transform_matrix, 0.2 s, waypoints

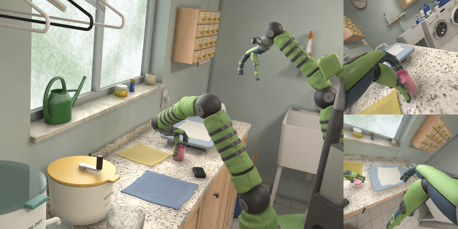R 521 22 486, 0 0 -100, 100 0 0, 118, tips 15 -28 141, 23 110 144, 6 110 144. L 655 278 56, 17 -29 -94, -47 82 -34, 69, tips 15 3 144, 23 -82 143, 6 -80 144. Camera -1034 1167 792, 86 -42 -28, -41 -91 11
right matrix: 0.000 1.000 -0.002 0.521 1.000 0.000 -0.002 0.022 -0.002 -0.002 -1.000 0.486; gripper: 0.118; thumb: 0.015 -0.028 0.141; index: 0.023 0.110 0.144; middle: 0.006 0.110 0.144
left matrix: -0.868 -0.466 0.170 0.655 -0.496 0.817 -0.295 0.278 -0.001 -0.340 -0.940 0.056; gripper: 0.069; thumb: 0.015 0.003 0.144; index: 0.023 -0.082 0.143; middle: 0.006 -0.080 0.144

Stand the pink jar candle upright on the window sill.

right matrix: 0.000 1.000 -0.001 0.521 1.000 0.000 -0.001 0.022 -0.001 -0.001 -1.000 0.486
left matrix: -0.868 -0.466 0.169 0.656 -0.496 0.817 -0.294 0.279 -0.001 -0.340 -0.941 0.056; gripper: 0.050; thumb: 0.016 -0.019 0.148; index: 0.022 -0.068 0.141; middle: 0.006 -0.073 0.142
